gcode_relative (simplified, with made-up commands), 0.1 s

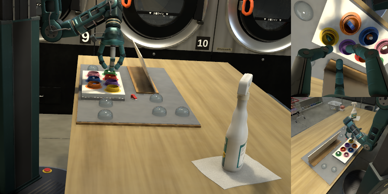R 344 64 129, -1 0 -100, -57 82 1, 35, tips 0 -26 152, 22 13 152, -22 13 152. Base. Camera 1205 -1396 560, -41 86 -31, 89 45 8

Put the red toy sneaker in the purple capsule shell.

G91 G1 X14.3 Y1.9 Z-9.5 A-0.1 B-0.1 C-3.4 S34.9
